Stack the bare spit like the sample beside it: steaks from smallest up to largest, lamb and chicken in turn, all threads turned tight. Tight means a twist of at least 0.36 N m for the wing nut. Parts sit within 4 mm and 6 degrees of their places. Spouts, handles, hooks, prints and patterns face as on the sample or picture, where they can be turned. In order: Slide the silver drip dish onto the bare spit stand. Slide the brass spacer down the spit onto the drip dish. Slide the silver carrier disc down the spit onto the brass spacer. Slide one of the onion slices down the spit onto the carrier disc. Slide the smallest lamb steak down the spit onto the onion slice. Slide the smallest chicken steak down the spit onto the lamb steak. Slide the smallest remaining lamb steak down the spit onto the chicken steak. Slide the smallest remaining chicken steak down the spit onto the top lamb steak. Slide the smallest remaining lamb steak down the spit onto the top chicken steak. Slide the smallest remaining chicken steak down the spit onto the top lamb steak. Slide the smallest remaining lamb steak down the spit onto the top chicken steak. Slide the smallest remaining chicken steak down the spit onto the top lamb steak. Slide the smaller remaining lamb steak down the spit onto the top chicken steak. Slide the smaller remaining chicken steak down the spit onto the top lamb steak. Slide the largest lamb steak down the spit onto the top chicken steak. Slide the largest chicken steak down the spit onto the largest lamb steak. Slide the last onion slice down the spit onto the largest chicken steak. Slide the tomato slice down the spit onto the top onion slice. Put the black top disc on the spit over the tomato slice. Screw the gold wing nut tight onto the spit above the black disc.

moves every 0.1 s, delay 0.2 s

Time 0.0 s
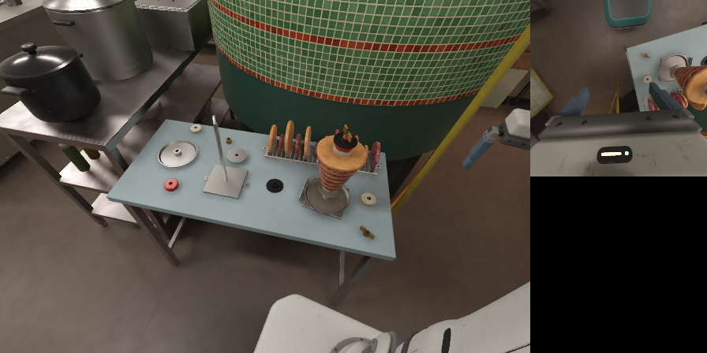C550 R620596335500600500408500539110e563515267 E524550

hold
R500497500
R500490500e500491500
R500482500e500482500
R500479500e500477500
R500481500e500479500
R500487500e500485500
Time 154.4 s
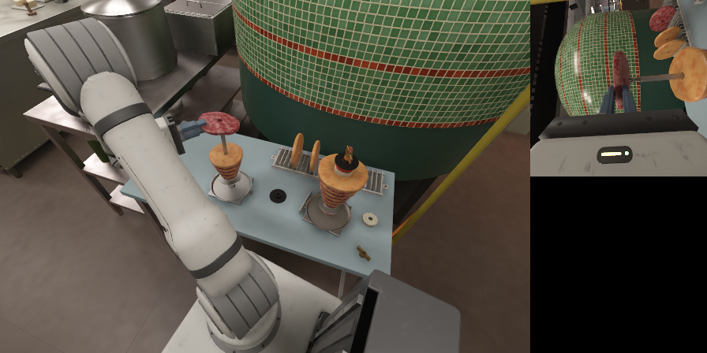C550 R459616400587500550501600499013e444539334 E439550

R501506500
R502513500
R501519500
R501521500
R500521499
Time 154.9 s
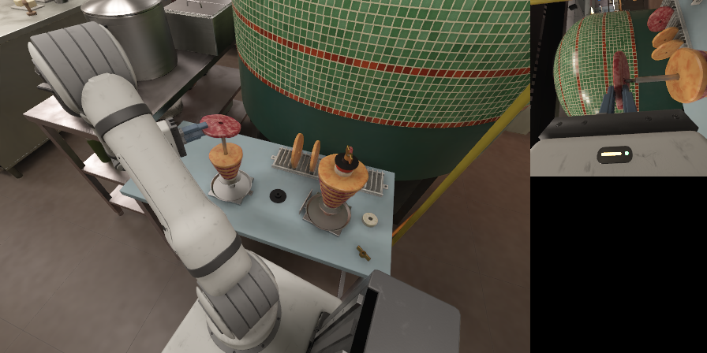C550 R460621400587500549501600499013e442542336 E439550

R500520499500501500509
R500512500
R500505500
hold
hold
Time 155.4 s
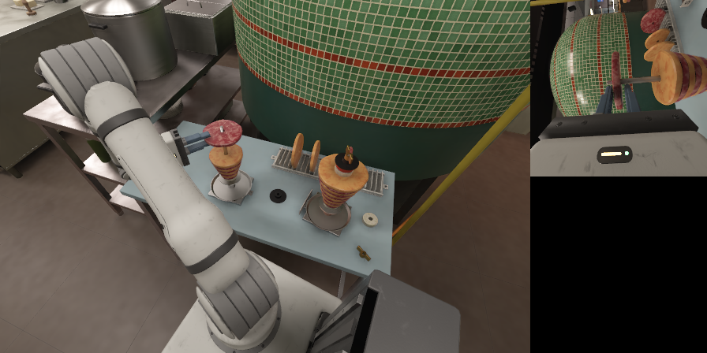C550 R460628400587500549501600499022e438547340 E439550

R500500500
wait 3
R491500495
R482498489501500500500
R478491487506500502500
R481483489513501506500
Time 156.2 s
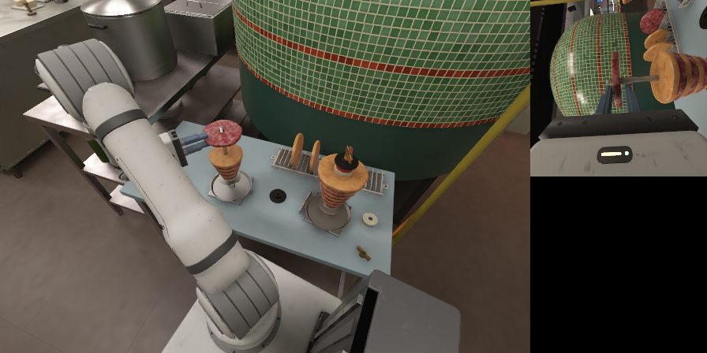C550 R456628398587500549501600499022e436548338 E439550

R491476495524502511500
R501474499533504516497
R508477504537504517500
R512480506538504517500
R514485508539504518500
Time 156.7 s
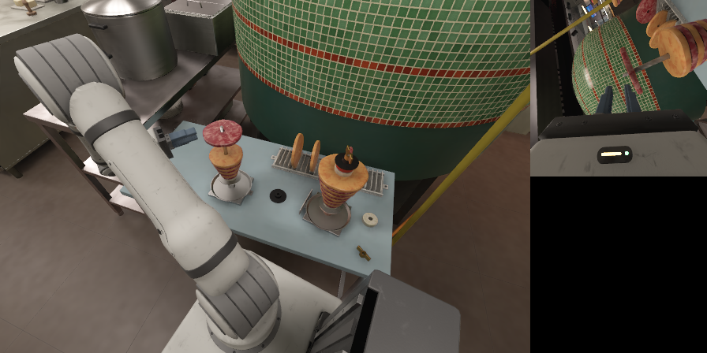C550 R452617396590497544481588544019e438543334 E439550

R516489509539504518500
R519494511538504518500
R521498512537504517500
R525506515533503515500
R527514516527503512500
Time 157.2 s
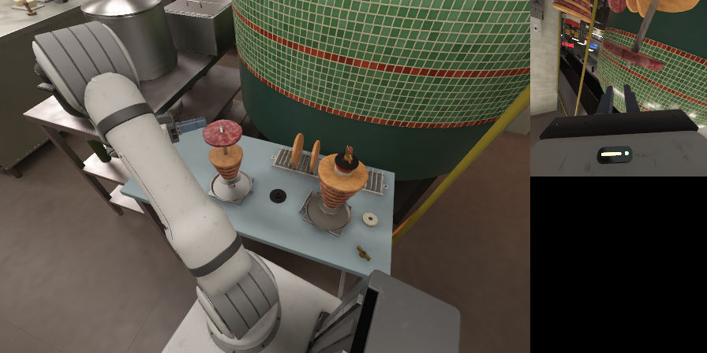C550 R461612401594499535466529590019e445541337 E439550

R521521512515502507500
R512524507
R504521502
R501517501500499500500
R500518500
